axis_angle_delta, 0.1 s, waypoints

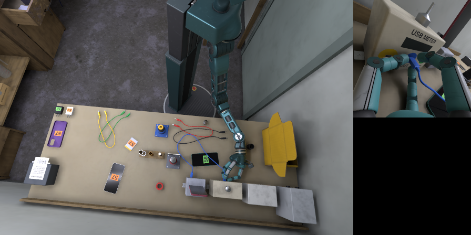R 501 -446 50, -3 -100 -6, -100 3 5, 20, tips 0 -16 150, 18 10 152, -16 9 152. Base. Camera 250 -596 1072, -17 25 -95, 80 59 1

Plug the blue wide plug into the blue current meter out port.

position: 0.4 2.8 0.0; rotation: 1.00 -0.04 -0.04 8.6; gripper: 3.4; thumb: 0.0 -0.9 0.4; index: 0.0 0.0 0.0; middle: -1.1 0.6 0.2
